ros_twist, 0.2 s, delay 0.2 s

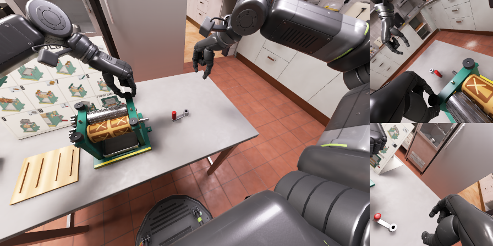R 504 -276 1011, -1 0 -100, 99 16 -1, 21, tips 15 22 124, 15 72 125, 6 44 74, -10 40 66, -21 39 59. L 533 -2 960, -1 -1 -100, 25 97 -2, 11, tips 16 -29 124, 15 -65 126, 7 -45 63, -10 -43 56, -22 -42 51. Base. Camera 142 -35 1264, 53 -29 -80, -40 -91 6

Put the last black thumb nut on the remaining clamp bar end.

right_twist: {linear: {x: 0.000, y: 0.000, z: 0.000}, angular: {x: 0.00, y: 0.00, z: 0.00}}
right_gripper: {position: 0.021}
right_thumb: {thumb_x: 0.000, thumb_y: 0.000, thumb_z: 0.000}
right_index: {index_x: 0.000, index_y: 0.000, index_z: 0.000}
right_middle: {middle_x: 0.000, middle_y: 0.000, middle_z: 0.000}
right_ring: {ring_x: 0.000, ring_y: 0.000, ring_z: 0.000}
right_little: {little_x: 0.000, little_y: 0.000, little_z: 0.000}
left_twist: {linear: {x: 0.000, y: 0.000, z: 0.000}, angular: {x: 0.00, y: 0.00, z: 0.00}}
left_gripper: {position: 0.014}
left_thumb: {thumb_x: 0.000, thumb_y: 0.012, thumb_z: 0.001}
left_index: {index_x: -0.001, index_y: -0.012, index_z: 0.001}
left_middle: {middle_x: 0.000, middle_y: 0.000, middle_z: 0.000}
left_ring: {ring_x: 0.000, ring_y: 0.000, ring_z: 0.000}
left_little: {little_x: 0.000, little_y: 0.000, little_z: 0.000}
cmd_vel: {linear: {x: 0.000, y: 0.000}, angular: {z: 0.00}}
